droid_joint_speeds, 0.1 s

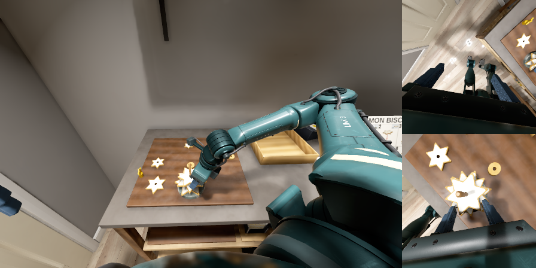R joints 100 65 -116 137 -115 61 48, 364 -198 86, 30 17 -94, 49 -87 0, 60. L joints -29 132 48 119 127 -82 54, 356 217 290, 0 0 -100, 0 -100 0, 110. Torso joints 429. Base. Head -32 36. Camera 103 -47 512, 68 -43 -59, -54 -84 0

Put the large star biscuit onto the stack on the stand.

[0.00, 0.00, 0.00, 0.00, 0.00, 0.00, 0.00, 0.45, 0.00, 0.00, 0.00, 0.00, 0.00, 0.00, 0.00, 0.00, 0.000, 0.000, 0.000, 0.00, 0.00, 0.00]
